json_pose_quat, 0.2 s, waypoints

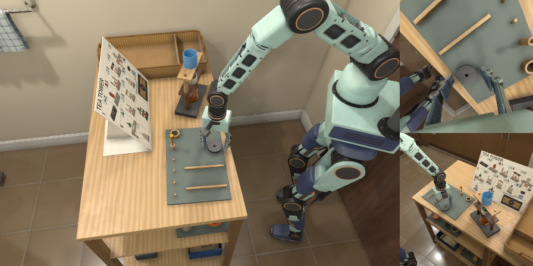R 463 197 37, 0 0 -100, 100 6 0, 76. Base. Camera 308 851 969, 19 -58 -79, -95 -31 0
{"arm": {"position": [0.463, 0.197, 0.037], "rotation": [0.003, 0.685, 0.729, 0.000], "gripper": 0.076}, "base": [0.000, 0.000, 0.000]}

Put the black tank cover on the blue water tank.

{"arm": {"position": [0.463, 0.197, 0.036], "rotation": [0.002, 0.685, 0.729, 0.000], "gripper": 0.049}}
